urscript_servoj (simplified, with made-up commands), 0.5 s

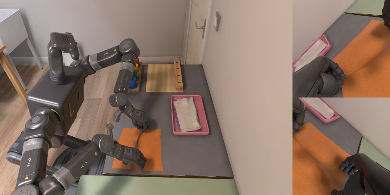R joints 107 71 -93 131 61 -66 57, 473 -234 30, 0 3 -100, 98 19 1, 53, tips 15 13 125, 21 81 126, 4 81 125, -13 81 122, -28 84 109. L joints 126 11 -113 116 64 -73 108, 474 -28 16, 0 1 -100, -100 5 0, 0, tips 15 -54 118, 21 -59 125, 4 -55 123, -13 -55 121, -28 -57 109. Torso joints 135. Base. Camera 633 -726 891, -12 73 -67, 99 14 -4
right: servoj([1.8702, 1.2382, -1.6145, 2.2949, 1.0725, -1.1445, 0.9950])
right: rq_move(114)
right: set_thumb([0.015, 0.013, 0.125])
right: set_index([0.021, 0.081, 0.126])
right: set_middle([0.004, 0.081, 0.125])
right: set_ring([-0.013, 0.081, 0.122])
right: set_little([-0.028, 0.084, 0.109])
left: servoj([2.2009, 0.1978, -1.9691, 2.0199, 1.1167, -1.2710, 1.8929])
left: rq_move(255)
left: set_thumb([0.015, -0.054, 0.118])
left: set_index([0.021, -0.059, 0.125])
left: set_middle([0.004, -0.055, 0.123])
left: set_ring([-0.013, -0.055, 0.121])
left: set_little([-0.028, -0.057, 0.109])
set_torso([0.135])
set_base([0.000, 0.000, 0.0000])

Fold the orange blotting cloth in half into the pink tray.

right: rq_move(113)
right: set_ring([-0.013, 0.082, 0.122])
right: set_little([-0.027, 0.084, 0.109])
left: servoj([2.2251, 0.1928, -1.9384, 2.0158, 1.1622, -1.3135, 1.9145])
left: rq_move(207)
left: set_thumb([0.015, -0.031, 0.124])
left: set_index([0.021, -0.063, 0.125])
left: set_middle([0.004, -0.062, 0.125])
left: set_ring([-0.013, -0.062, 0.121])
left: set_little([-0.028, -0.063, 0.109])
